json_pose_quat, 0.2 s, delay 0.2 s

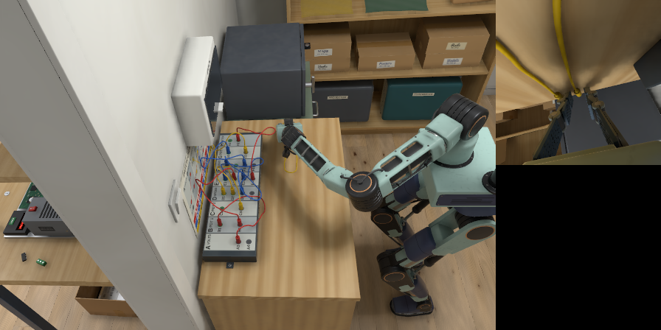R 554 -311 783, 13 -81 -57, 99 14 2, 28. Base. Camera 506 942 2005, 12 -65 -75, -99 -7 -10
{"arm": {"position": [0.554, -0.311, 0.783], "rotation": [0.355, 0.583, 0.667, -0.299], "gripper": 0.028}, "base": [0.000, 0.000, 0.000]}

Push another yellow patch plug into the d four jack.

{"arm": {"gripper": 0.000}}
